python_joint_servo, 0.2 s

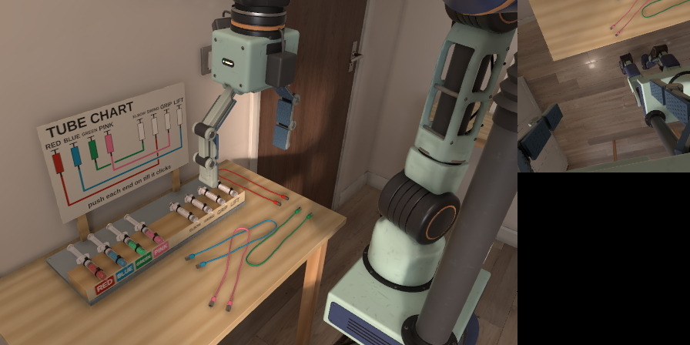R joints -70 -9 -9 94 -2 93 62, 200 286 485, 2 3 -100, -1 -100 -3, 138. Torso joints 365. Base. Camera -118 661 781, 53 -66 -53, -76 -64 4
arm.servo_j([-1.219, -0.160, -0.152, 1.643, -0.027, 1.621, 1.076])
arm.gripper.move(0.138)
torso.move(0.365)
base.move(0.000, 0.000, 0.000)

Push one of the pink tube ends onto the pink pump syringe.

arm.servo_j([-1.208, -0.171, -0.176, 1.725, -0.029, 1.550, 0.966])
arm.gripper.move(0.098)
